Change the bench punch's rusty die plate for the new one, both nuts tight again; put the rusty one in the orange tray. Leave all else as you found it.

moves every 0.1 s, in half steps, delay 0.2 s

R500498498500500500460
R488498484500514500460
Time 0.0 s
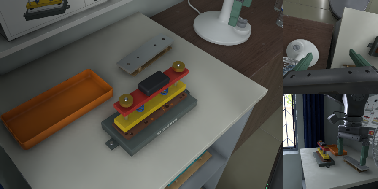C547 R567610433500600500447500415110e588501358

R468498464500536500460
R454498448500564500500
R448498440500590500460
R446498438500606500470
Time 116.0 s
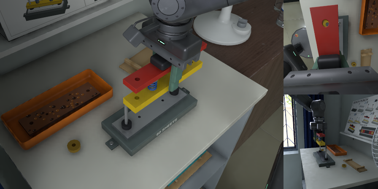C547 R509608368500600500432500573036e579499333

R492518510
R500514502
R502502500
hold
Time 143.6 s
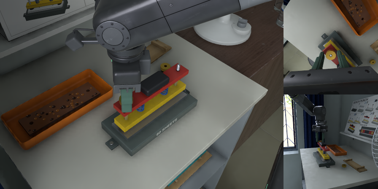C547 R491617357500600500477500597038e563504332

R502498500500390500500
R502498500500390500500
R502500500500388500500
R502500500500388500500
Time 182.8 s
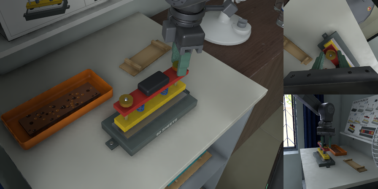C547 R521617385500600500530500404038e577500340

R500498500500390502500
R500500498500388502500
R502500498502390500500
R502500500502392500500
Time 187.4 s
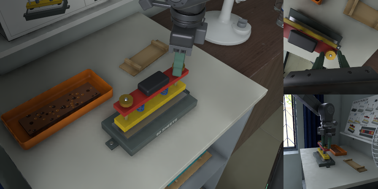C547 R521617385500600500523500597038e577500340

R502500498500398500500
R500498498500398500500
R500498500500398500500
R500498500500398500500
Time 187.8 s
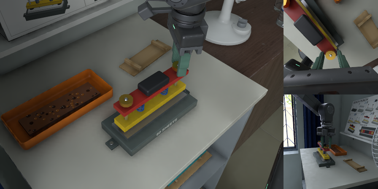C547 R521617385500600500464500593038e577500340

R502500500500396500500
R502500498500396500500
R502500498500398500500
R502498500500398500500
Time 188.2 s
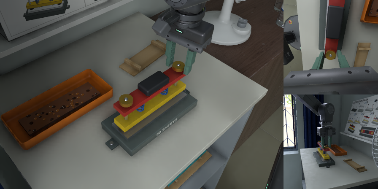C547 R521617385500600500409500541038e577500340

R502498500500398500500
R500498500500398500500
R500500500500398500500
R502500500500396500500
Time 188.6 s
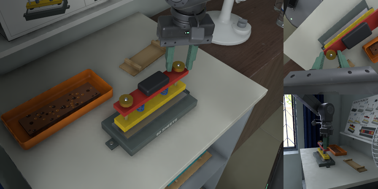C547 R521617385500600500406500466038e578500340

R502500498500396500500
R502498498500398500500
R500498500500398500500
R500500500502398500500
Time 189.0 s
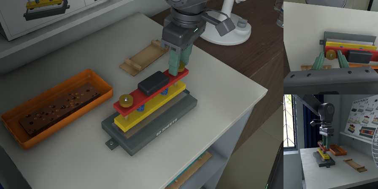C547 R521617385500600500457500410038e578500340

R502500500502400500500
R502498498500408500462
R502498500500440500500
R500500500500476500500
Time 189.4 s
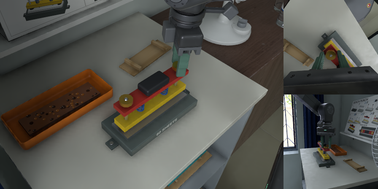C547 R521617385500600500530500405038e578500340

hold
hold
R500500500500500500500
R500500500500506500500
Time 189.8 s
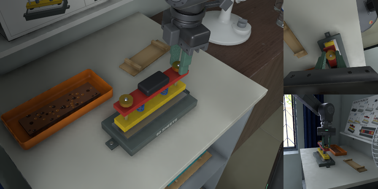C547 R521617385500600500547500412027e577500340

R500500500500540500500
R500500500500578500500
R500500500500594500500
R500500500500598500500
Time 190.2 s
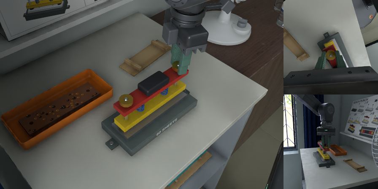C547 R521617385500600500520500402027e577500340

R500500500500598500500
R500500500500596500500
R500500500500596500500
R500500500500598500500
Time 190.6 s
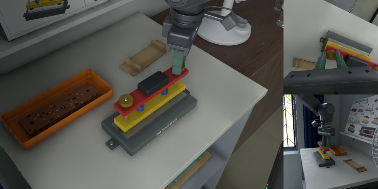C547 R521617385500600500449500414027e577500340

R500500500500598500500
R500500500500596500500
R502500500500596502500
R502500500500598502500
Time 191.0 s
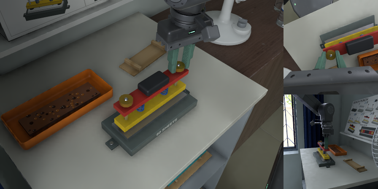C547 R521617385500600500405500470027e577500340

R502500500500598500500
R502500500500590500500
R502500500500556500500
hold
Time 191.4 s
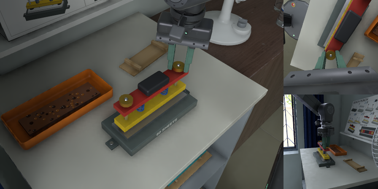C547 R521617385500600500408500539027e577500340

R502500500500504500500
hold
R502500500500506500500
R502500500500524500500
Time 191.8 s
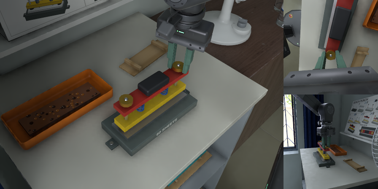C547 R521617385500600500412500547027e577500340

R502500500500546500500
R502500500500556500500
R502500500500556500500
R502500500500558500500
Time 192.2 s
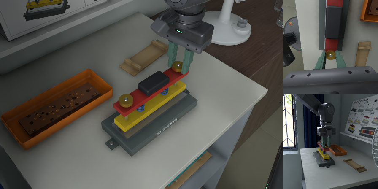C547 R521617385500600500427500569028e577500340

R502500500500556500500
R502500500500536500500
hold
hold
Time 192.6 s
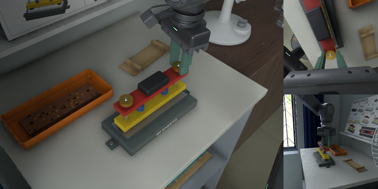C547 R522617385500600500455500589029e577500340

R500500498500502502511
hold
R500500500500502500500
hold
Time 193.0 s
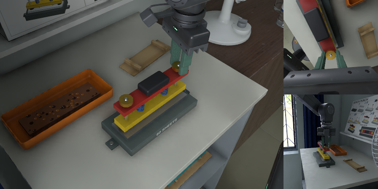C547 R522617385500600500456500590029e577500340

R502494500500500500540
R502472498500500500540
R504448496500500500539
R514434488
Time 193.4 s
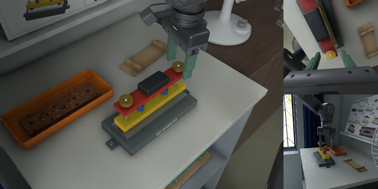C547 R521615385500600500457500590080e579500339

R526428476
R536422462
R542422456
R538438462
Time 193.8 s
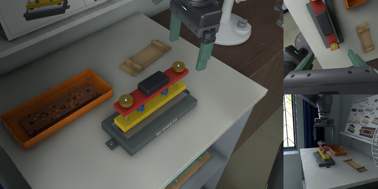C547 R526600380500600500457500590100e592497332

R526458474500502500500
R512480486
R504494496
hold
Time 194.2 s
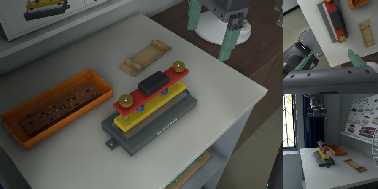C547 R532590374499600500457500590100e603496328

hold
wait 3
R498500500
hold
hold
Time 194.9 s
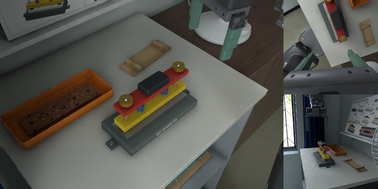C547 R532590374500600500457500590100e604496327

hold
hold
hold
hold
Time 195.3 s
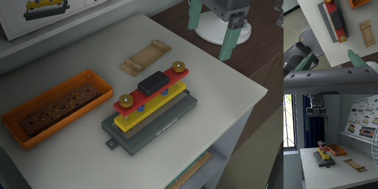C547 R532590374500600500457500590100e603496327

hold
hold
hold
hold
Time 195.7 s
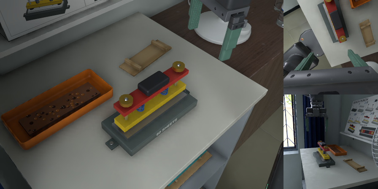C547 R532590374500600500457500590100e603496327

done
